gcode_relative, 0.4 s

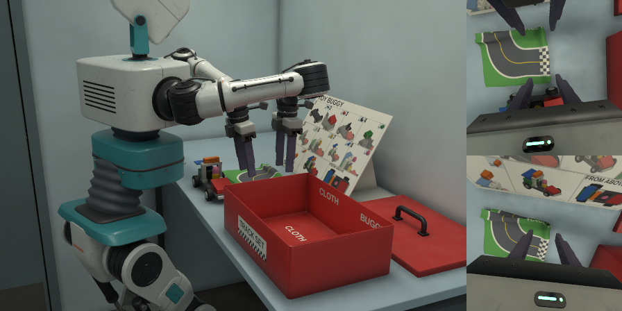R 465 -205 857, -3 1 -100, -38 -93 0, 60. L 344 -155 859, 16 -7 -99, -37 -93 0, 60. Base. Camera -698 -1193 1375, 65 69 -30, 73 -69 -1

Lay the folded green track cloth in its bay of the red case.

T1 G91 G1 X0.2 Y1.9 Z-49.7 A-0.2 B0.2 C-0.2 S59.7
T2 G91 G1 X0.8 Y1.9 Z-49.9 A0.1 B-0.1 C-0.5 S60.3
